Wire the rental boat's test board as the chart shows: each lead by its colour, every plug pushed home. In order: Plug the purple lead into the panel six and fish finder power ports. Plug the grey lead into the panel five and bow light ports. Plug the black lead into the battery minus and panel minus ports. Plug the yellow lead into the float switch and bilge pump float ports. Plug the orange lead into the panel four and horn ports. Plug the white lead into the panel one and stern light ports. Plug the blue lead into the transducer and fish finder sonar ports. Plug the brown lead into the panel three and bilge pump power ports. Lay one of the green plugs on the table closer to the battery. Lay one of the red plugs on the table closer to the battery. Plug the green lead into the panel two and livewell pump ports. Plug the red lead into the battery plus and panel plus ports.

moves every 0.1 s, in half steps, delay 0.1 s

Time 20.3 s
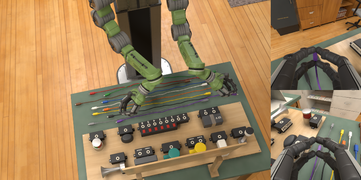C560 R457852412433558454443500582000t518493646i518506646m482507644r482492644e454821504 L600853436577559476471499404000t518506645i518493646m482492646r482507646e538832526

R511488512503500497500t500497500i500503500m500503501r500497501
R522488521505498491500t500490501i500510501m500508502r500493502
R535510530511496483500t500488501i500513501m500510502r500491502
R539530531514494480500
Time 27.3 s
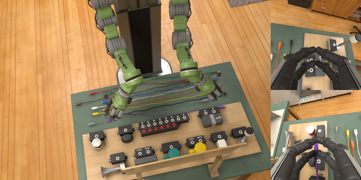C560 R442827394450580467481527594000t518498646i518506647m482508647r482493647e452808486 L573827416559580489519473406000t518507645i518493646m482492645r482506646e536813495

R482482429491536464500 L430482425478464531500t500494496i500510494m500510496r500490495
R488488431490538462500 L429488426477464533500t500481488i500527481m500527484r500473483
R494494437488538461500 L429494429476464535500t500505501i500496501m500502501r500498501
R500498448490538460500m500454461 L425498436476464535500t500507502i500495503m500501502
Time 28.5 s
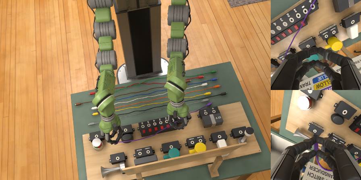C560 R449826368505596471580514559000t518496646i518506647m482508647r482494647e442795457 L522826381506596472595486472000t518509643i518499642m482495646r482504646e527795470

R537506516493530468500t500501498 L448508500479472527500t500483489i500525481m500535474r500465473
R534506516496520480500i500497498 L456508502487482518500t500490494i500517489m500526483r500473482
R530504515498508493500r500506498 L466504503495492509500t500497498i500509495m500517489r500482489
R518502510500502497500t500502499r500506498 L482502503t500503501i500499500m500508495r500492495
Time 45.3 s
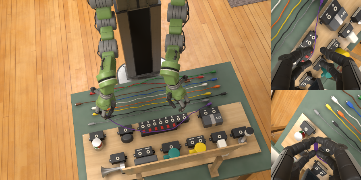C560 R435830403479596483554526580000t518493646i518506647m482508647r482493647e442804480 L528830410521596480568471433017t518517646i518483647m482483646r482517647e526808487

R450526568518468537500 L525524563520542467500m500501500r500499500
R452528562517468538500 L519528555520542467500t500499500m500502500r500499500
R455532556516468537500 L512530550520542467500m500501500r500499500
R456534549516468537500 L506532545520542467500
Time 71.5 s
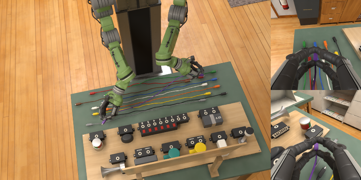C560 R432853406450559436421500561000t518498646i518506647m482508647r482493647e440829519 L561853468579561500501500400000t518503646i518495647m482492646r482507646e535814542

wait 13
R497484500500506494500 L497484492497496503500
R496466499498510490500 L491466479495492506500
R494448492497516485500 L487450463491488511500
R492438488498522480500 L485440450488484514500e484480442
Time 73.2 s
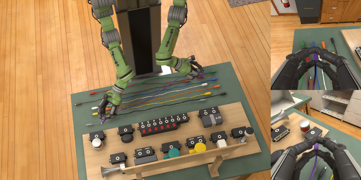C560 R431848406450561438424504565000t518498646i518506647m482508647r482493647e441828517 L560848465577564502505497400000t518503646i518495647m482492646r482507646e534813539

R491432479498526475500 L482434435486482517500e483476425
R491434471498530472500e514470425 L481434423482478518500
R494440464498532472500 L481438415480476520500
R495448459496534471500 L480446409480476520500
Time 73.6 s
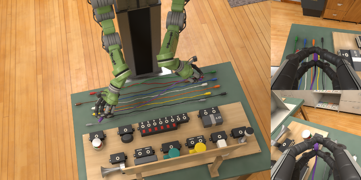C560 R430835401451569447441518579000t518498646i518506647m482508647r482493647e443822505 L556835450568573505521487403000t518503646i518495647m482492646r482507646e530807523

R498454453496534471500 L481456405480478520500
R499462449498534469500e505474451 L481464402479476522500e494450405
R503470447496534468500 L479472401478476523500e497446408
R506476444497534466500 L478476402478476523500e500452413
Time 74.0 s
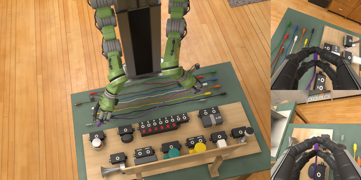C560 R429827390455578457468531589000t518498646i518506647m482508647r482493647e445814487 L551827429555583506541479411000t518503646i518495647m482492646r482507646e528796502

R510482442497536466500 L477484401478476523500
R511490444496538465500 L472490400476474525500
R517492446494538464500 L468496405474472525500
R520496452493538462500 L465498412472470526500
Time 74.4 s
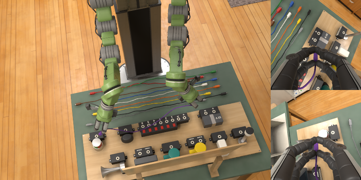C560 R432824377466588467504537593000t518498646i518506647m482508647r482493647e445803470 L545824407539592502562475425000t518503646i518495647m482492646r482507646e528787482

R525498461493540462500 L459500425471470528500
R529500469494540461500e495482475 L454502434471472528500e501496464
R533502480494540461500 L450504447472472526500
R534502487494540461500 L447506457472470526500
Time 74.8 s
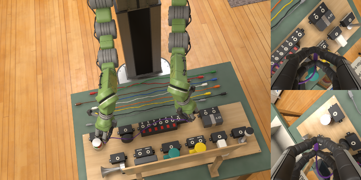C560 R438825369482594471541534585000t518498646i518506647m482508647r482493647e444795460 L536824390522597492581477446000t518503646i518495647m482492646r482507646e529785470

R538504493494540461500 L445506466472470526500
R540506500494540461500 L444510473474470528500
R542506507494540461500 L443510483474470528500
R543506511496540462500 L444512492474470528500
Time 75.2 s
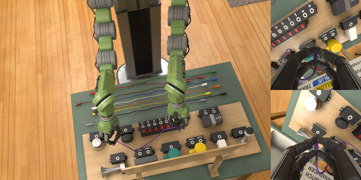C560 R447826367501595470573520566000t518498646i518506647m482508647r482493647e442795457 L524825381508597477594486470000t518503646i518495647m482492646r482507646e527788469

R541504514496536465500 L449512498476472525500
R537506516496532471500 L456510502479476522500
R531504516498520480500 L463506503487486515500
R528502513498510490500 L471504504494494508500
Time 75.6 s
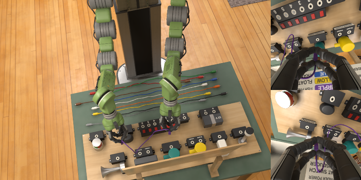C560 R455828369515593465590502544000t518498646i518506647m482508647r482493647e442802460 L513828380498593463599498490000t518503646i518495647m482492646r482507646e525799474

R516500509 L483502504
R506500505
hold
hold
hold
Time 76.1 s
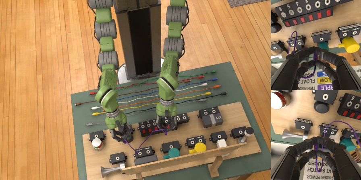C560 R458828370516592464591500542000t518498646i518506647m482508647r482493647e443804462 L509828380497592461600500491000t518503646i518495647m482492646r482507646e524801475

hold
hold
R503496503 L503496503
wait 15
L502498504
hold
hold
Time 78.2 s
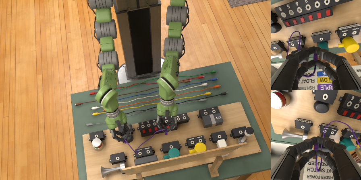C560 R458828370516592464591500542000t518498646i518506647m482508647r482493647e443804462 L510828380497592461600500491000t518503646i518495647m482492646r482507646e524801475

hold
hold
hold
hold
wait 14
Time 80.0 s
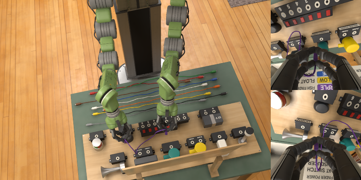C560 R458828370516592464591500542000t518498646i518506647m482508647r482493647e443804462 L510828380497592461600500491000t518503646i518495647m482492646r482507646e524801475

hold
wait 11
R514498502 L487498515500502500500
R528498501500498500500 L470500529500504500500
R541500498 L456502539500506500500
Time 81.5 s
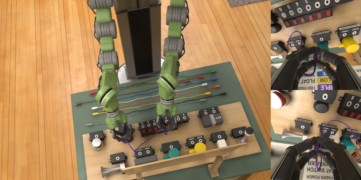C560 R459828370516592464591500542000t518498646i518506647m482508647r482493647e443804462 L509828381496592461600500491000t518503646i518495647m482492646r482507646e523801475

R548504496498496499500 L448504545500508500500
R555510497 L443508548503510500500
R556518496498496499500 L440516552503512500500
R558526494498494499500 L440524552503514500500
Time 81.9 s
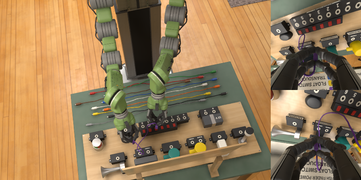C560 R469829369518592465590500544000t518498646i518506647m482508647r482493647e448803461 L498829390494592462599500485000t518503646i518495647m482492646r482507646e519806481

R554536496498494499500 L446534548503516500500
R544546498498494499500 L455542540503518500500
R535552499497494497500 L466548531502520501500
R521550500496494499500 L480546520502514501500
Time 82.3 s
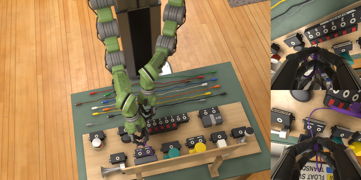C560 R480837367520592465588499548000t518498646i518506647m482508647r482493647e452804461 L486836400490593464596500474000t518503646i518495647m482492646r482507646e515812488

R509540502 L491538511500508500500
R503522503 L498524506
R502506504
hold
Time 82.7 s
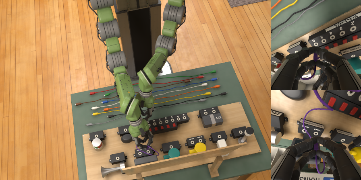C560 R483846367521591464586500550000t518498646i518506647m482508647r482493647e453807463 L482845402488593465594500466000t518503646i518495647m482492646r482507646e515816491

hold
hold
hold
hold
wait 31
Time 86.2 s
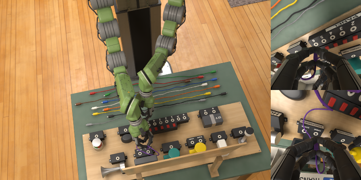C560 R483846367521591464586500550000t518498646i518506647m482508647r482493647e453808463 L482845402488593465594500467000t518503646i518495647m482492646r482507646e515816491

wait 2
R500502503 L502502501
R502516501 L502520501
R502532501 L503538500
R502534501 L502540501
R502528501500500500500 L502528501
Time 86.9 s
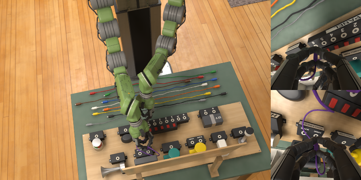C560 R483850367521591464586500550000t518498646i518506647m482508647r482493647e453809463 L482849402488593466594500467000t518503646i518495647m482492646r482507646e516817492

R500522503 L502522504500502500500
R500518503 L502518504
R499518504 L500518503
R499524504 L500522503
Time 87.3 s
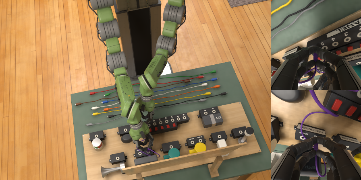C560 R483855367521591464586500550000t518498646i518506647m482508647r482493647e453810464 L483854402487593465594500466000t518503646i518495647m482492646r482507646e516819493

R500530503 L502528501
R500532503 L502532501
R500532503 L502530501
R500524503
